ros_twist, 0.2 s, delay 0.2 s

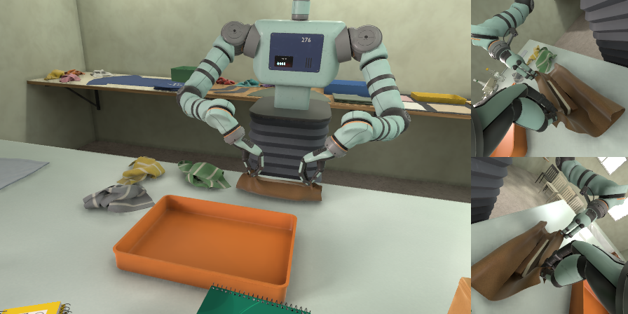R 439 -73 82, 0 1 -100, 0 100 1, 0, tips 14 39 102, 19 47 106, 4 44 104. L 438 104 80, 0 0 -100, 0 100 0, 0, tips 12 -38 102, 17 -47 105, 2 -45 104. Base. Camera 1283 77 470, -90 -22 -37, -25 97 3

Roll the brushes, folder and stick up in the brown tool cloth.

right_twist: {linear: {x: 0.000, y: 0.000, z: 0.000}, angular: {x: 0.00, y: 0.00, z: 0.00}}
right_gripper: {position: 0.000}
right_thumb: {thumb_x: 0.000, thumb_y: 0.000, thumb_z: 0.000}
right_index: {index_x: 0.000, index_y: 0.000, index_z: 0.000}
right_middle: {middle_x: 0.000, middle_y: 0.000, middle_z: 0.000}
left_twist: {linear: {x: 0.000, y: 0.000, z: 0.000}, angular: {x: 0.00, y: 0.00, z: 0.00}}
left_gripper: {position: 0.000}
left_thumb: {thumb_x: 0.000, thumb_y: 0.000, thumb_z: 0.000}
left_index: {index_x: 0.000, index_y: 0.000, index_z: 0.000}
left_middle: {middle_x: 0.000, middle_y: 0.000, middle_z: 0.000}
cmd_vel: {linear: {x: 0.000, y: 0.000}, angular: {z: 0.00}}
